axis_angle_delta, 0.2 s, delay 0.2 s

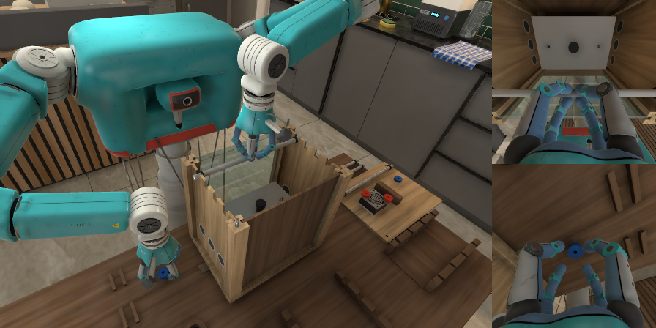R 407 -180 15, 0 0 -100, -95 -32 0, 42, tips 0 -28 123, 27 0 123, 0 28 123, -27 0 123. L 379 69 255, 0 0 -100, 73 -68 0, 12, tips 0 13 121, 13 0 121, 0 -12 121, -13 0 121. Base. Camera 769 -221 650, -61 43 -66, 52 85 7

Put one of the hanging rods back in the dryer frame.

right position: 0.0 0.0 0.0; gripper: 4.2; thumb: 0.0 0.0 0.0; index: 0.0 0.0 0.0; middle: 0.0 0.1 -0.1; ring: 0.0 0.0 0.0
left position: 0.0 0.0 0.0; rotation: 0.99 -0.02 -0.13 0.1; gripper: 2.0; thumb: 0.0 0.5 0.0; index: 0.5 0.0 0.0; middle: 0.0 -0.5 0.1; ring: -0.5 0.0 0.0
base: 0.0 0.0 0.0
